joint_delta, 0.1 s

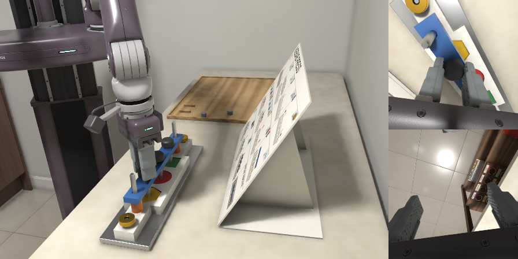R joints -16 -12 37 110 0 46 16, 332 -110 310, 0 0 -100, 0 100 0, 94. L joints 4 51 26 66 -1 37 107, 538 223 94, 0 1 -100, -94 -34 -1, 29. Torso joints 839. Base. Camera 1166 206 465, -89 17 -42, 22 97 -6

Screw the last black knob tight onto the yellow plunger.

L501504498496504504217471 B500500500
